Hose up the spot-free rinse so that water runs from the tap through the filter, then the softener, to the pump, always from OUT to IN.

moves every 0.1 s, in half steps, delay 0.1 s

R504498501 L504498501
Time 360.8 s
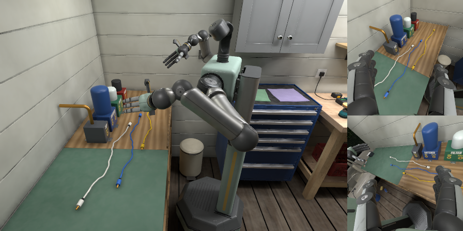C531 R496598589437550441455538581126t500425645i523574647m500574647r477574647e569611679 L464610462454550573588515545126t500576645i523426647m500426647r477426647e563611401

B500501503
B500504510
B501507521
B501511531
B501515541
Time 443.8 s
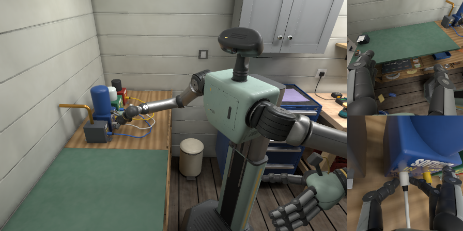C531 R400696554438565544508450586020t500479643i523585642m500517645r477581644e514661574 L562609338414550513523515596126t500576645i523426647m500426647r477426647e672611374

hold
R507494497t500497500m500503500
R524478494498502502500t500491501i500506496m500508501r500509495
R538462501495506503500t500488501i500507495m500511501r500513492
R544454533491514504500t500491501i500512491m500510501r500513491
R542456565489518504500t500496501i500508493m500507501r500512492
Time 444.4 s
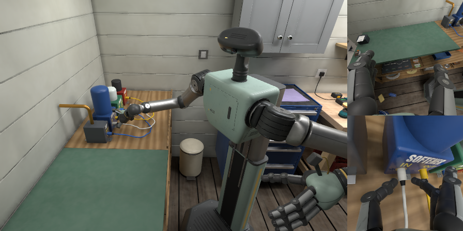C531 R405691554438565544510451587032t500473644i523591639m500523645r477589639e518663574 L562609338414550513523515596126t500576645i523426647m500426647r477426647e672611374

R538466585489520506500t500499501i500505496r500508494
R534474594489520506500i500506495r500506495
R532484596489520506500r500502498
R534490596489520506500r500504496
R536494599491522506500r500504496
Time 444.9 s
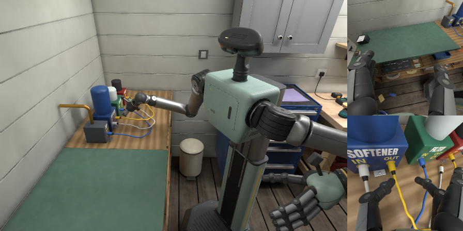C531 R415683577443568546528463589043t500469645i523601631m500529646r477598633e531675562 L562609338414550513523515596126t500576645i523426647m500426647r477426647e672611374

R534498596491520506500i500501499e503516472
R532498596491520506500e490514469
R536500599489520506500e480514468
R534500594489520506500e474508475
R534502596491520506500r500504496
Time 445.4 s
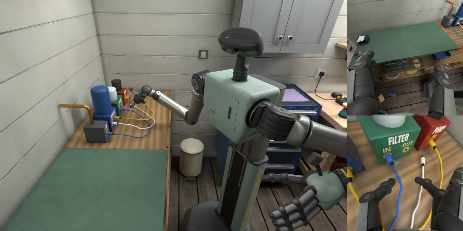C531 R425683605448570549546475585043t500469645i523602630m500529646r477598633e530681550 L562609338414550513523515596126t500576645i523426647m500426647r477426647e672611374

R534506594491518506500
R534510596491518506500
R533514592489520504500r500506494
R531520583491518504500
R521524559493514505500
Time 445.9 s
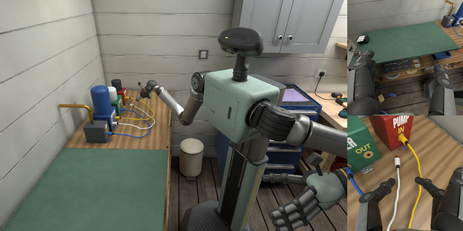C531 R434686632454573550562487577043t500469645i523601630m500529646r477598633e520680549 L562609338414550513523515596126t500576645i523426647m500426647r477426647e672611374

R512522533495510503500r500504496
R506510513
hold
hold
hold
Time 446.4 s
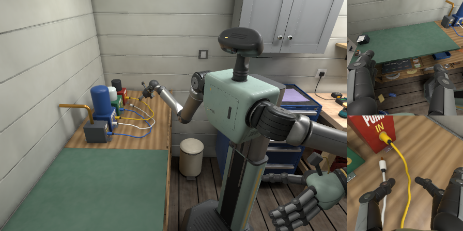C531 R437691641456574550568491573043t500469645i523601630m500529646r477599633e519679551 L562609338414550513523515596126t500576645i523426647m500426647r477426647e672611374

R480504496r500504496e503494515
R456508495500498500500e497488526
R434512495500496500500
R416518492500496500500t500502500m500499500
R416532492502496500500t500503500i500501499m500497500r500504496
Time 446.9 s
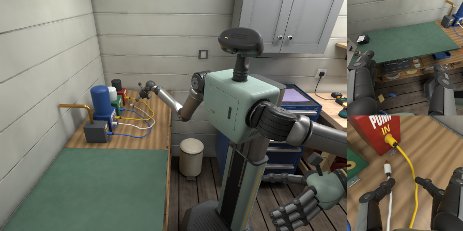C531 R429693641455574550567491574043t500469645i523601630m500529646r477598633e518676556 L562609338414550513523515596126t500576645i523426647m500426647r477426647e672611374

R428542494502496500500t500511497i500499501m500485496r500502498
R460544496t500503500i500501499m500498500r500504496
R487540495500498500500t500504500m500498501
R501530496t500502500m500498501
R502520498t500513496i500499501m500480493r500503498
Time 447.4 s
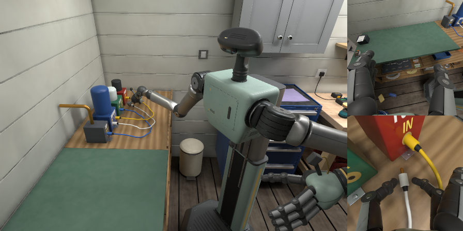C531 R413704639454574549565491575031t500474644i523601631m500523646r477597634e513672560 L562609338414550513523515596126t500576645i523426647m500426647r477426647e672611374

Rt500501500i500502498m500499500r500505495
R502506498t500507499i500501499m500491498r500504497
Rt500497502i500503497m500508503r500504496
Rt500509498i500501499m500485495r500499500
Rt500523490i500498501m500467482r500494505
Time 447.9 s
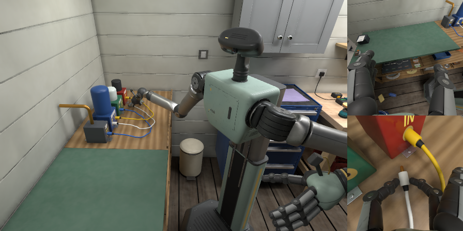C531 R413706639453574549565491576020t500479644i523600632m500516645r477602630e513672559 L562609338414550513523515596126t500576645i523426647m500426647r477426647e672611374

Rt500533482i500495504m500454467
Rt500533482i500494505m500456468r500494505
Ri500495503r500494505
Ri500497502r500493505
Ri500497502r500493505
